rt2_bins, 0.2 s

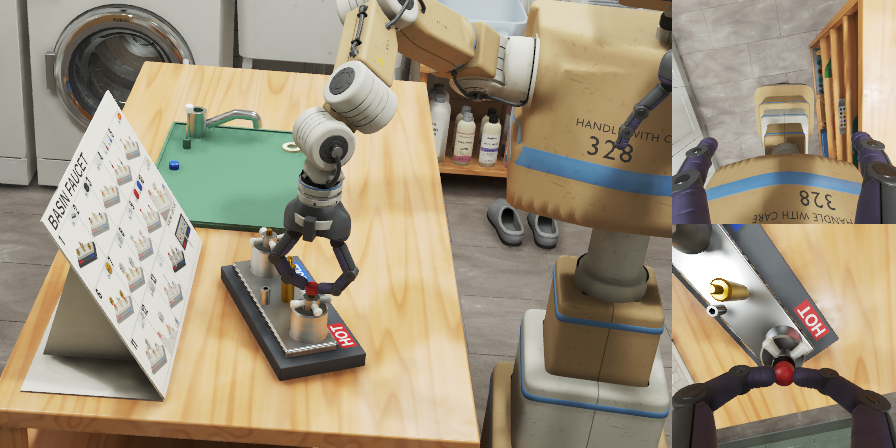R 441 -483 970, 0 0 -100, 18 98 0, 13, tips 0 -15 129, 0 15 130. L 284 -8 1186, 0 0 -100, 0 -100 0, 126, tips 0 75 146, 0 -74 147. Base. Camera 1752 -337 1810, -87 -8 -48, -13 99 8

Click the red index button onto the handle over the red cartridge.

0 128 128 124 128 128 128 254 128 128 128 128 128 128 128 128 128 128 128 128 0 128 128 128 128 128 128 128 128 128
